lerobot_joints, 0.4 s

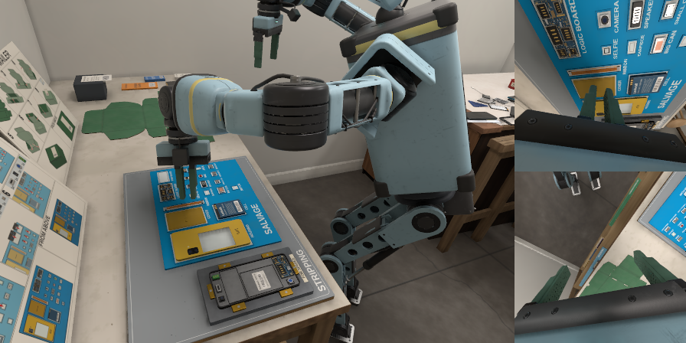R joints 139 0 -85 81 -67 98 -96, 425 77 271, 0 0 -100, 0 100 0, 110. L joints -35 106 49 101 -93 93 -41, 414 526 62, -21 26 -94, -90 -43 8, 14. Torso joints 417. Base. Camera 50 990 518, 32 -77 -56, -91 -42 5
{"right_j1.pos": 139.1, "right_j2.pos": -0.2, "right_j3.pos": -85.1, "right_j4.pos": 80.9, "right_j5.pos": -67.3, "right_j6.pos": 98.0, "right_j7.pos": -96.2, "right_grip.pos": 100, "left_j1.pos": -34.8, "left_j2.pos": 106.5, "left_j3.pos": 48.6, "left_j4.pos": 100.9, "left_j5.pos": -93.3, "left_j6.pos": 93.3, "left_j7.pos": -40.6, "left_grip.pos": 13, "t1.pos": 417.2, "forward.pos": 0.0, "left.pos": 0.0, "turn_left.pos": 0.0}

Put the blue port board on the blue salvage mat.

{"right_j1.pos": 138.7, "right_j2.pos": -0.2, "right_j3.pos": -85.3, "right_j4.pos": 81.1, "right_j5.pos": -67.5, "right_j6.pos": 97.8, "right_j7.pos": -96.2, "right_grip.pos": 100, "left_j1.pos": -27.6, "left_j2.pos": 85.3, "left_j3.pos": 51.0, "left_j4.pos": 114.6, "left_j5.pos": -100.9, "left_j6.pos": 101.1, "left_j7.pos": -62.2, "left_grip.pos": 13, "t1.pos": 419.2, "forward.pos": 0.1, "left.pos": -0.2, "turn_left.pos": 0.0}
